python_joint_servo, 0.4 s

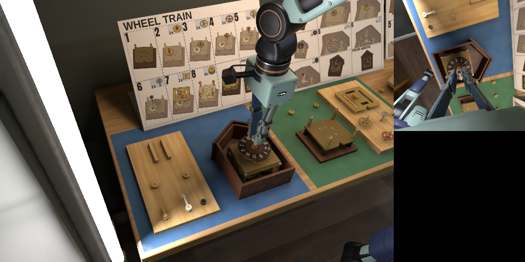R joints -21 30 -28 111 20 44 112, 484 -17 988, 0 0 -100, 76 -65 0, 17. Torso joints 430. Camera 380 502 1511, 31 -63 -72, -89 -46 2
arm.servo_j([-0.367, 0.532, -0.496, 1.937, 0.354, 0.761, 1.947])
arm.gripper.move(0.017)
torso.move(0.430)

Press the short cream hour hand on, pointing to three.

arm.servo_j([-0.366, 0.534, -0.493, 1.944, 0.356, 0.750, 1.941])
arm.gripper.move(0.000)
